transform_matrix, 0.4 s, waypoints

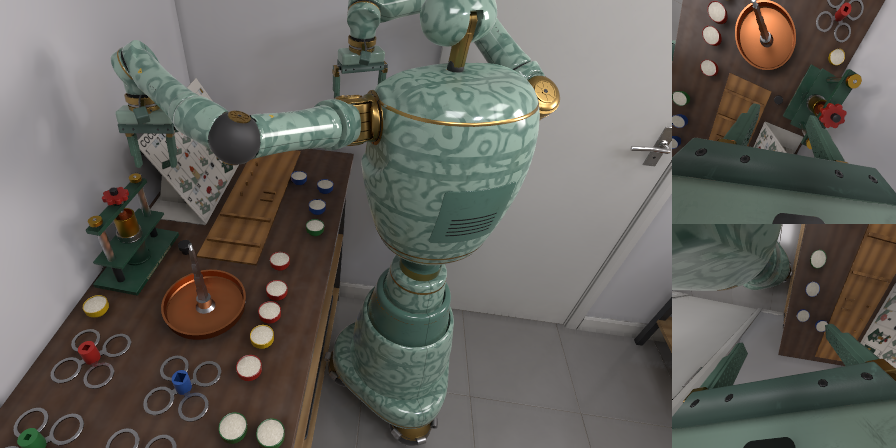R 236 158 374, 0 -1 -100, 0 100 -1, 110. L 103 679 327, -17 4 -99, 21 98 1, 66. Base. Camera -792 538 892, 71 -23 -67, -28 -96 4
right matrix: -1.000 0.001 -0.001 0.236 0.001 1.000 -0.015 0.158 0.001 -0.015 -1.000 0.374; gripper: 0.110
left matrix: -0.962 0.214 -0.167 0.103 0.210 0.977 0.042 0.679 0.172 0.005 -0.985 0.327; gripper: 0.066
base: 0.000 0.000 0.000

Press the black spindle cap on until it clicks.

done
